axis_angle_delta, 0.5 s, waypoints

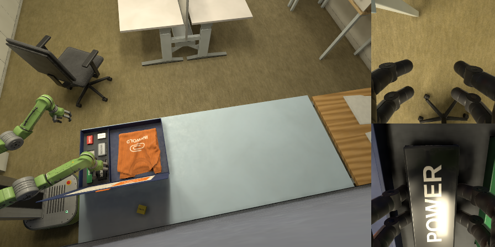R 631 49 36, 0 -2 -100, -100 -1 0, 50, tips 18 -33 146, 18 33 146, -18 33 146, -18 -33 147. L 370 477 66, 0 0 -100, -100 -2 0, 47, tips 18 32 147, 18 -32 147, -18 -32 146, -18 31 146. Base. Camera 1123 -343 1459, 9 41 -91, 98 -17 2

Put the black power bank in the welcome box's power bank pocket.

right position: -0.2 0.1 -0.1; rotation: -0.80 0.60 -0.01 0.4; gripper: 5.4; thumb: 0.0 -0.3 0.0; index: 0.0 0.1 0.0; middle: 0.0 0.2 0.0; ring: 0.0 -0.2 0.0
left position: 0.0 0.0 0.0; gripper: 4.7; thumb: 0.0 -0.1 0.0; index: 0.0 -0.1 -0.1; middle: 0.0 0.0 0.0; ring: 0.0 0.0 0.0
base: 0.0 0.0 0.0
